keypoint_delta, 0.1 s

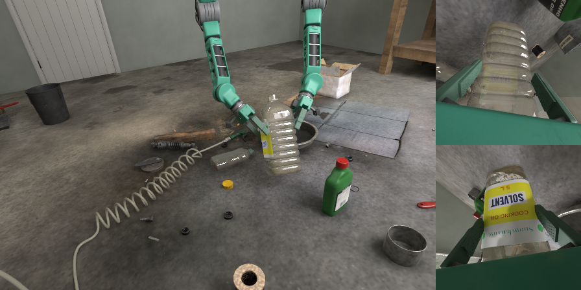R 143 538 977, 63 68 -38, -15 58 80, 104. L 274 539 996, -47 64 -61, 12 -64 -76, 104. Base. Camera 772, -5 51 86, 100 9 0

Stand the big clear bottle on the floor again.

R485503481502522516504493534 L475500481490529516485497538 B500500500
